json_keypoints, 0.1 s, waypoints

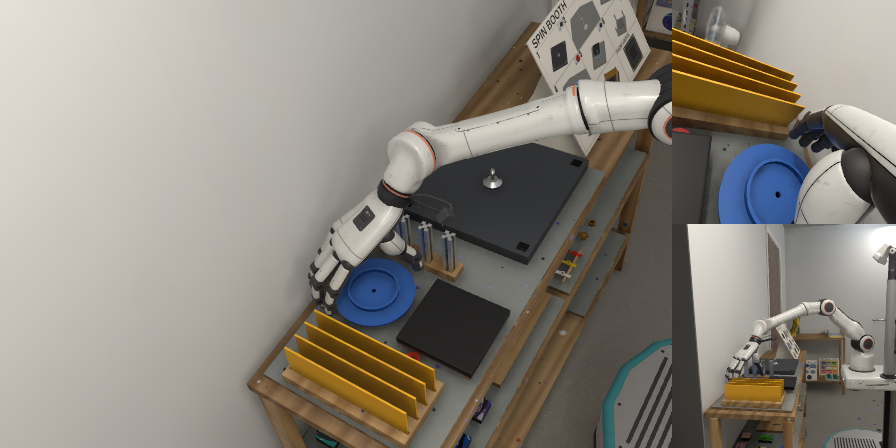R 705 411 58, -4 3 -100, 50 87 1, 136, tips 21 -29 167, 30 163 168, 6 163 170, -18 163 164, -40 160 137. Base. Camera 158 1031 1159, 47 -48 -74, -81 -57 -15
{"arm": {"points": [709.8, 407.8, 177.7, 666.2, 343.7, 57.3, 744.3, 479.2, 58.5], "thumb": [21.4, -29.0, 167.1], "index": [29.8, 162.6, 168.3], "middle": [5.7, 163.0, 169.7], "ring": [-17.8, 163.2, 164.0], "little": [-39.9, 160.2, 136.5]}, "base": [0.0, 0.0, 0.000]}

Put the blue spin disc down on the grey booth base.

{"arm": {"points": [709.4, 406.4, 151.3, 666.7, 343.5, 29.9, 744.8, 478.9, 32.9], "thumb": [21.4, -28.7, 166.5], "index": [29.8, 162.1, 167.5], "middle": [5.7, 163.2, 169.7], "ring": [-17.9, 163.1, 163.8], "little": [-39.9, 159.7, 136.3]}, "base": [0.0, -0.5, 0.000]}
